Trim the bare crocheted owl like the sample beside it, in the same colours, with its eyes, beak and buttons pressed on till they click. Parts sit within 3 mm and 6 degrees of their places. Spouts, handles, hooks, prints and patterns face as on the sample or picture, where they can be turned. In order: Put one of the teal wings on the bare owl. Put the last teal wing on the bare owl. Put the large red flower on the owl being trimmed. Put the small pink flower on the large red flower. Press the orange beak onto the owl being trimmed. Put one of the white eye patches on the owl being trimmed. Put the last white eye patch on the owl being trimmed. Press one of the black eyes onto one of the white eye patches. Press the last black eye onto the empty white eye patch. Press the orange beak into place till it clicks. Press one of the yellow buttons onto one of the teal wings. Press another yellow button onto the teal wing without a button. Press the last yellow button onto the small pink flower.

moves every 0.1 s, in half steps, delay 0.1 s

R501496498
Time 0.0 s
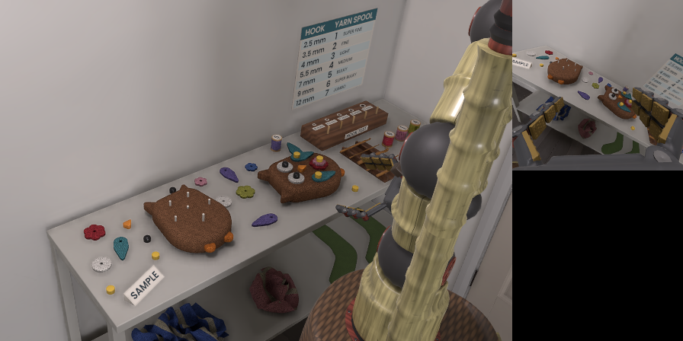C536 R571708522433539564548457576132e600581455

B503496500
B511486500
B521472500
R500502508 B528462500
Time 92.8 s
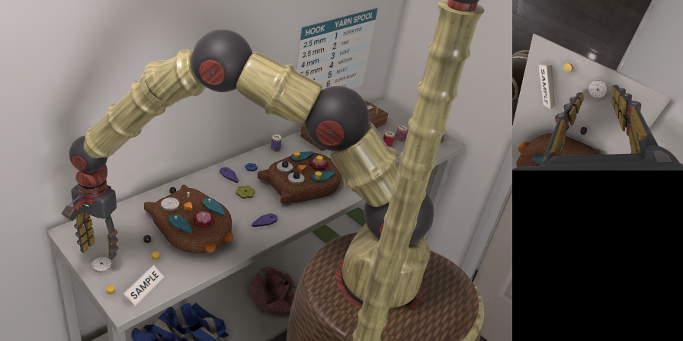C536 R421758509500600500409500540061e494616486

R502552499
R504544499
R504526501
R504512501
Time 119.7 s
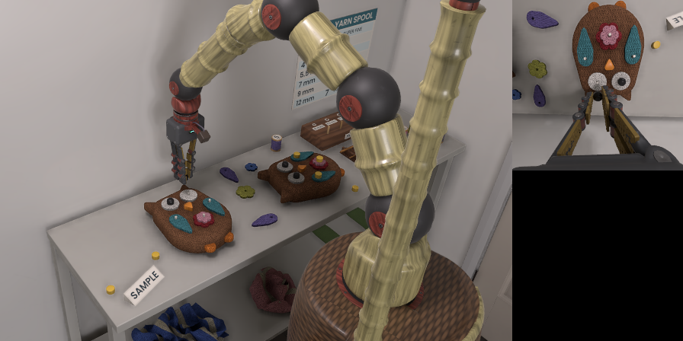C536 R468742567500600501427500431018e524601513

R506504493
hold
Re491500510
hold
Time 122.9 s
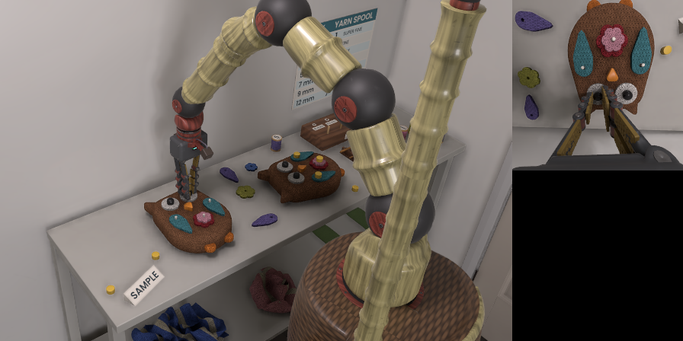C536 R471752565500600500427500431018e521605516

hold
R503494497
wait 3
R502496499499500502510
R501496498499500502509
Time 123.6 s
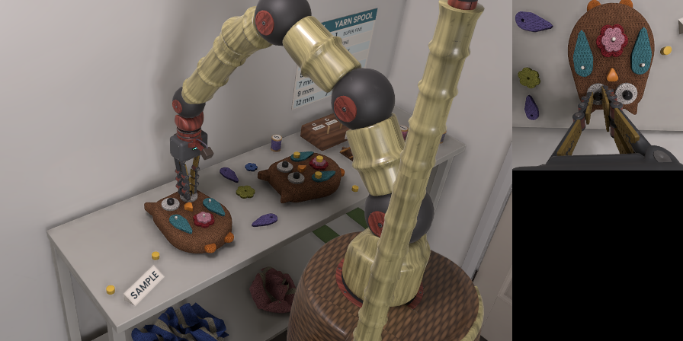C536 R471752565500600500427500431018e522604516

hold
hold
hold
hold
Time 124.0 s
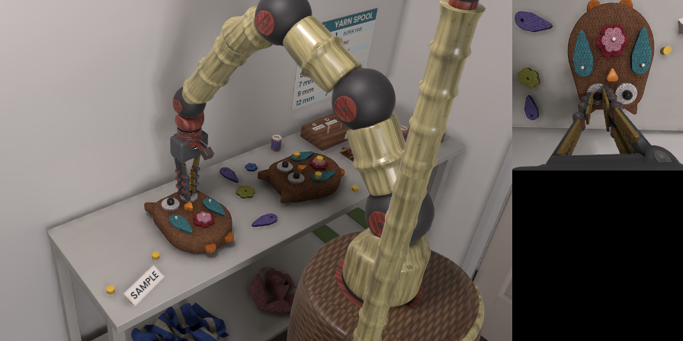C536 R471751565500600500427500431022e521604515

hold
hold
hold
hold
R502488501
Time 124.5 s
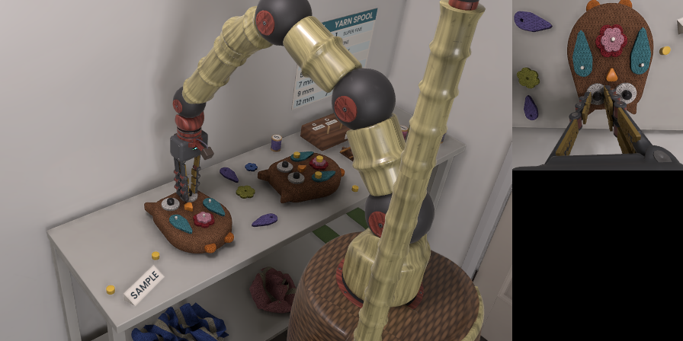C536 R471751565500600500427500431027e522605516

R502478499500498500500
R504464495500494500500
R505460485500488500500
R505464476500476500500
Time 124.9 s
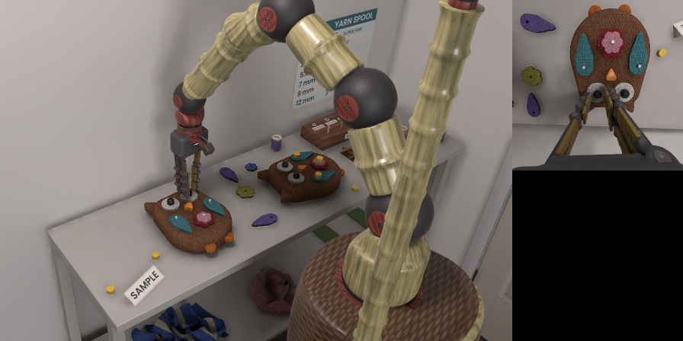C536 R471746564500600500430500428027e524601513

R505476468500466500500
R506488466500462500500
R506496466500464500500
R505500470500468500500
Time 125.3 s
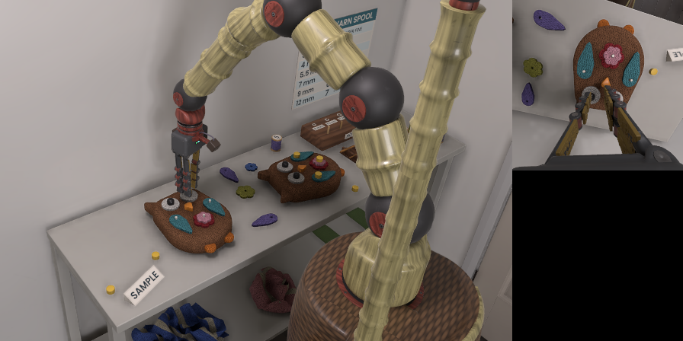C536 R472743558500600500450500413027e525597509

R504502472500472500500
R504506478500478500500
R505510483500484500500
R505510491
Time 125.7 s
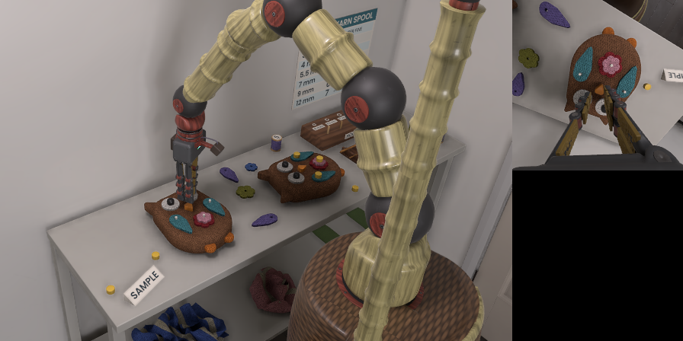C536 R472745553500600500465500406027e524597507

R503506497
hold
hold
hold
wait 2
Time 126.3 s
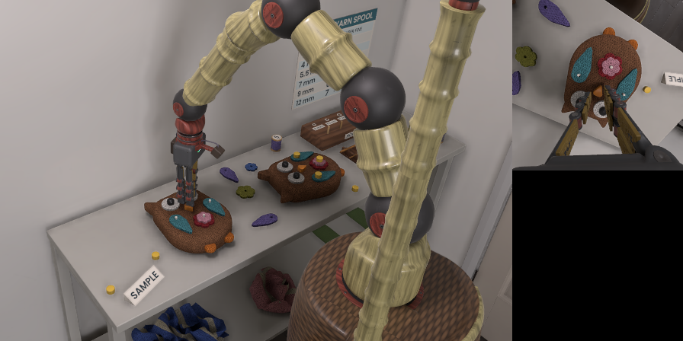C536 R472746553500600500465500406027e524597507

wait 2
R502502499500496500500
R502508499500494500500
R502516499500494500500
R502520499
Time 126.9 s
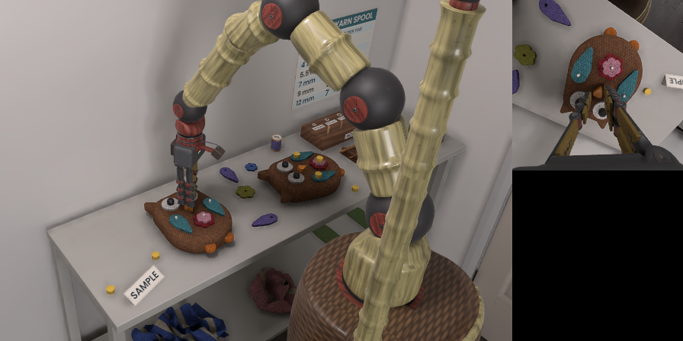C536 R472748553500600500468500405027e523598508

R502518499
R502510501
hold
hold
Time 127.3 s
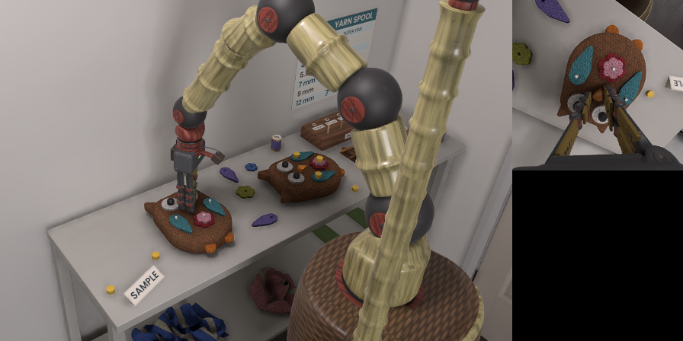C536 R472751553500600500469500405027e522600509

R502496499
hold
hold
R502496501500500500473
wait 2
R501498498
hold
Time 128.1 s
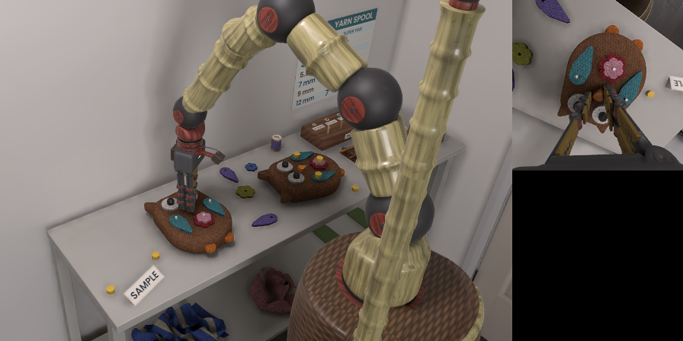C536 R472751553500600500469500405027e522600509

hold
R502496499
hold
hold
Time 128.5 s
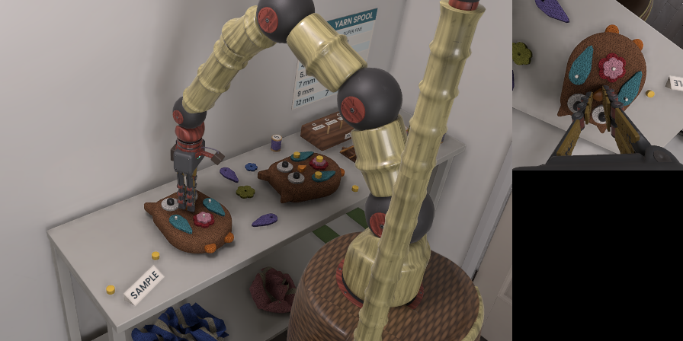C536 R472751552500600500469500405020e522600509

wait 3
R502494499
R502492499
R502490499
hold
R502490501
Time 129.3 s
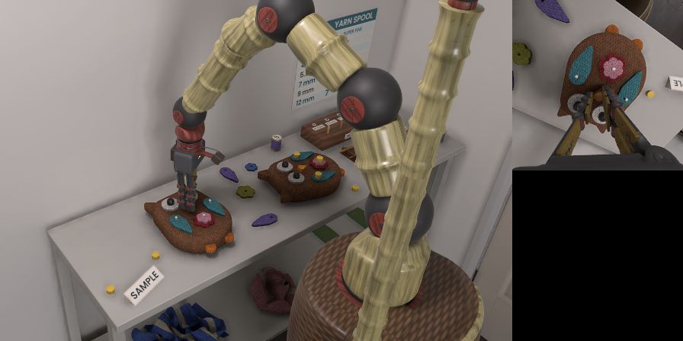C536 R472751552500600500469500405020e522600509

hold
hold
hold
hold
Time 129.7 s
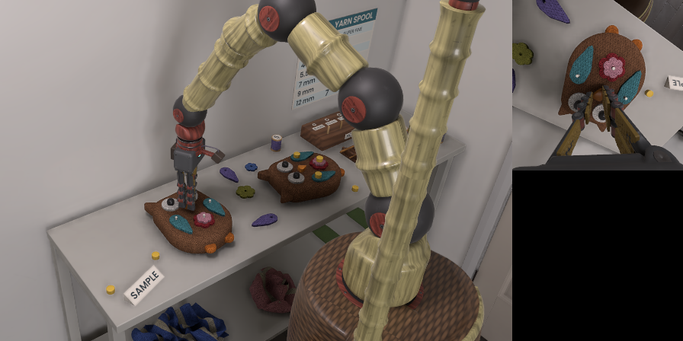C536 R472750552500600500469500405020e522600509

hold
R502490499
R502482499
R502478501
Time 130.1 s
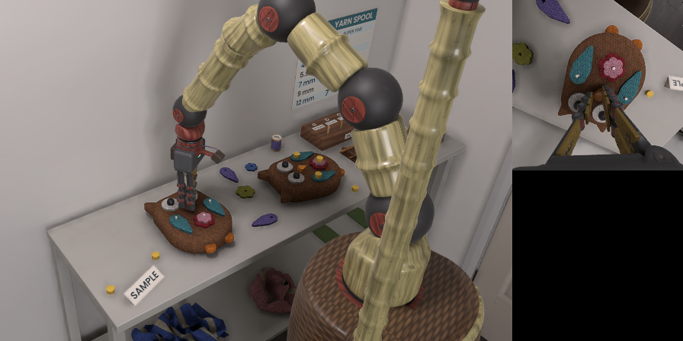C536 R472750552500600500469500405020e522600509

R502482499
R502488499
hold
hold
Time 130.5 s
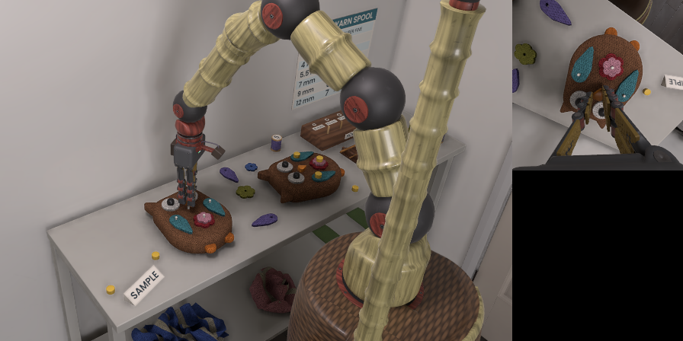C536 R472747552500600500469500405020e524598507

hold
R502500501500502500500
R502504499500504500500
R504510499500504500500
R502512499500504500500
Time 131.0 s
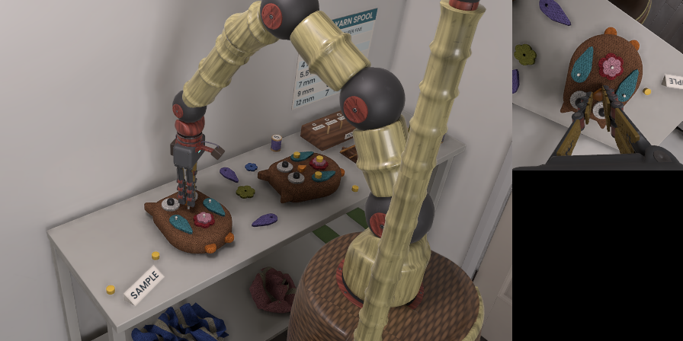C536 R472748552500600500467500406020e523598508

R502512501
R502510501
R502508501
R502504501
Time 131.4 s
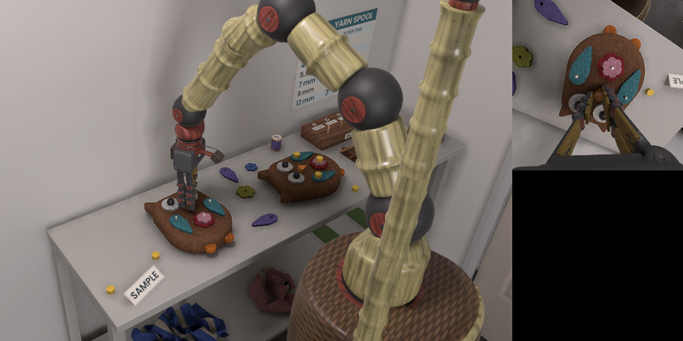C536 R472751552501600500466500406020e522600509

hold
hold
R502502501
R502506501
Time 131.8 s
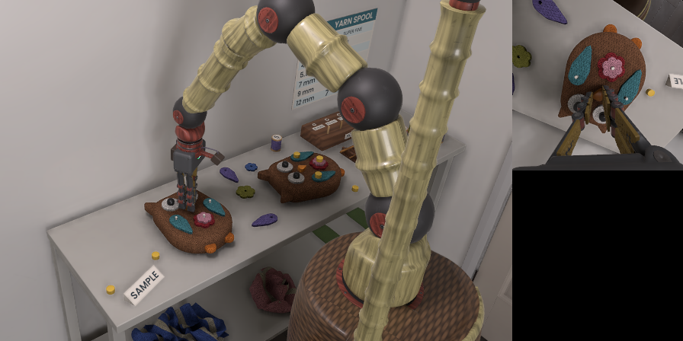C536 R472751552500600500466500406020e522600509

R502510499
R502512499
hold
R504514499
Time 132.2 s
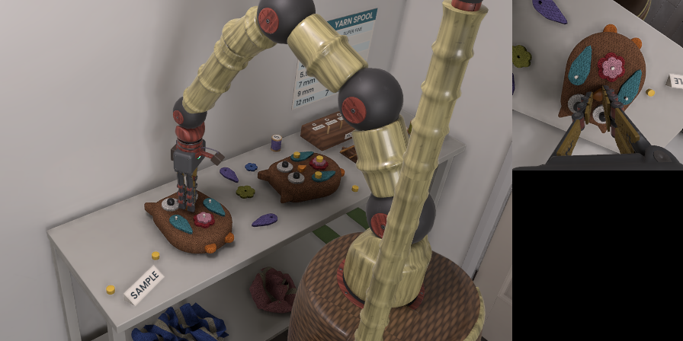C536 R472751552500600500466500406020e521601509

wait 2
R504520499
R504524499
R504524499
hold
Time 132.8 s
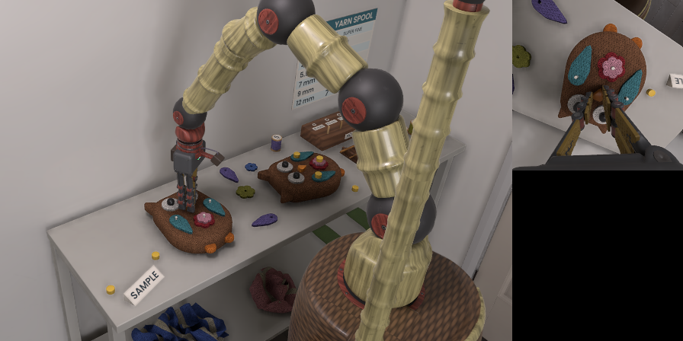C536 R472752552500600500466500406021e521601510

hold
R504508499500500500510
R504500499500500500508
R504498499
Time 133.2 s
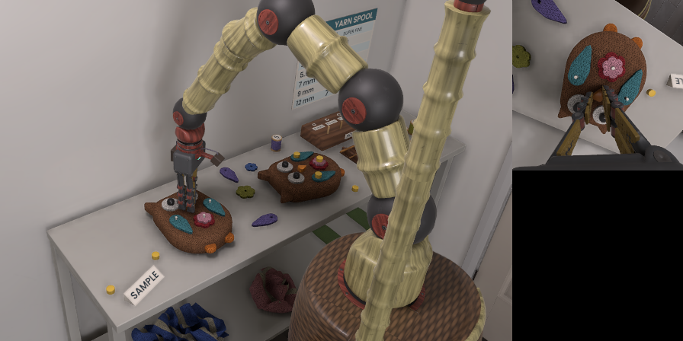C536 R472752552500600500465500406020e521601509

hold
R505496497
hold
hold
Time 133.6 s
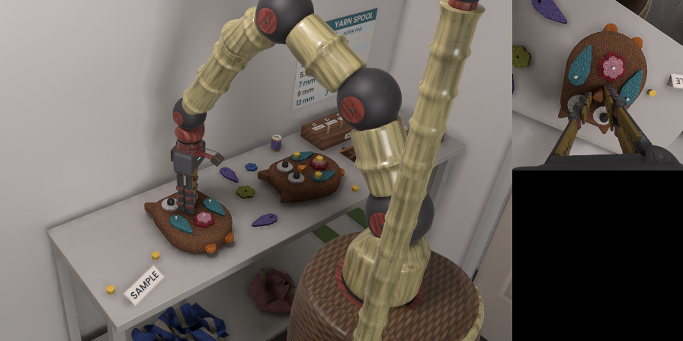C536 R473752552500600500466500406028e522601509

hold
hold
R502486501
R502476501
R502478501
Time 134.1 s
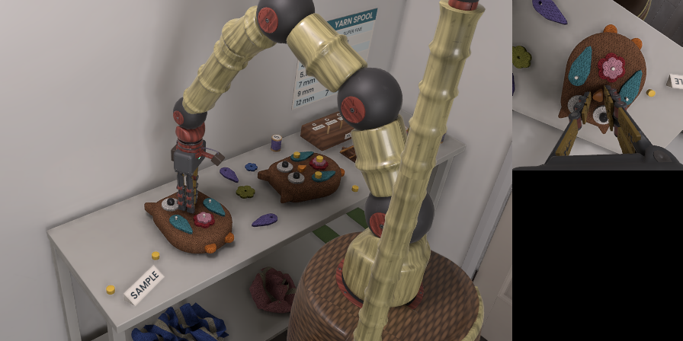C536 R473750552500600500466500406028e523599509

hold
hold
hold
hold
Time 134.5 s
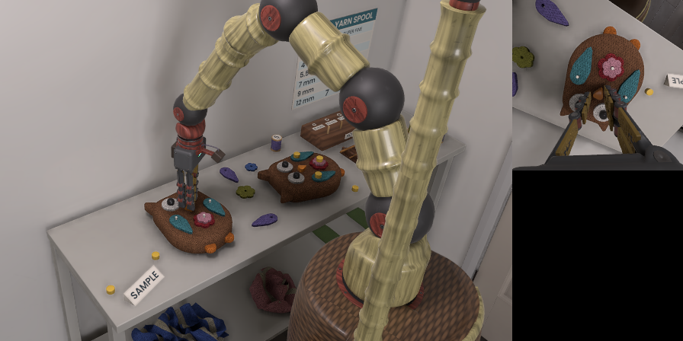C536 R473749552500600500466500406028e523599508

R501496498499500502471
R499496498
R498496499
hold
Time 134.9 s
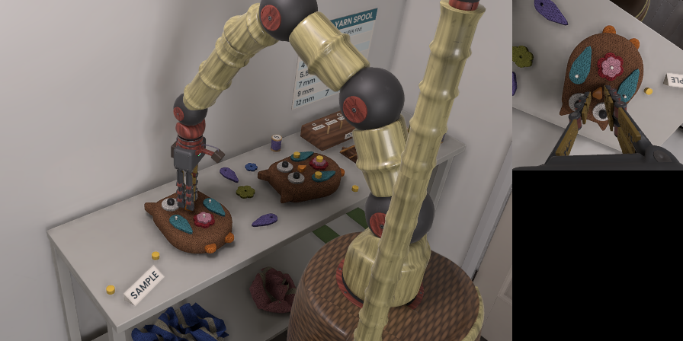C536 R472749552500600500466500406028e523599508

hold
hold
hold
hold
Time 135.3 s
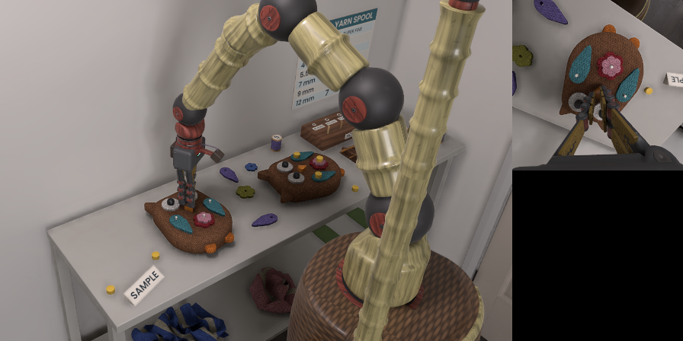C536 R472749552500600500466500406001e523599508

hold
hold
R502506499
R502514499
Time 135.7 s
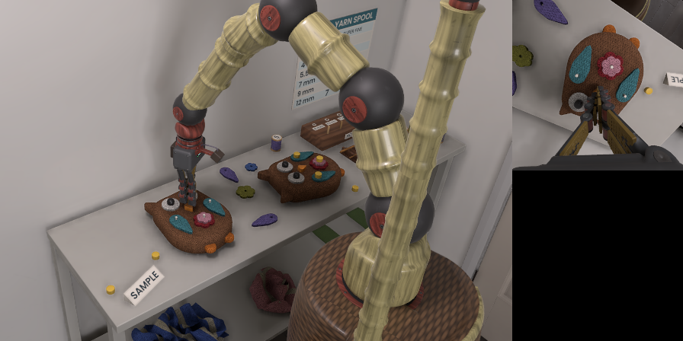C536 R472749552500600500466500406000e523599508

hold
hold
R502500501
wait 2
R502510501
